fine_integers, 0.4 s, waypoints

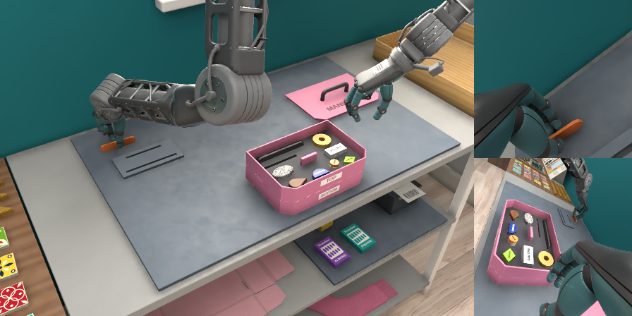R -20 -83 887, 0 0 -100, 49 87 0, 32, tips 15 23 125, 23 70 125, 7 71 126, -10 40 66. L 316 429 792, 0 0 -100, -100 4 0, 12, tips 15 -33 124, 24 -60 125, 6 -60 125, -10 -40 66. Base. Camera -688 683 1560, 66 -40 -64, -52 -86 0
-1992,-8278,88692,-8004,-30378,3,3250,1499,2306,12453,2332,7020,12488,663,7092,12572,-991,4008,6631,31631,42943,79153,-21790,22626,6,1230,1521,-3276,12390,2400,-5973,12529,642,-6038,12533,-995,-3997,6577,0,0,0

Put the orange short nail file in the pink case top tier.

-1992,-8280,88694,-8004,-30378,4,3229,1513,2314,12454,2330,7025,12486,665,7088,12575,-1042,3982,6559,31630,42935,79157,-21793,22626,4,87,1528,-3739,12494,2356,-5167,12545,644,-5221,12546,-993,-4075,6508,-1,-11,0
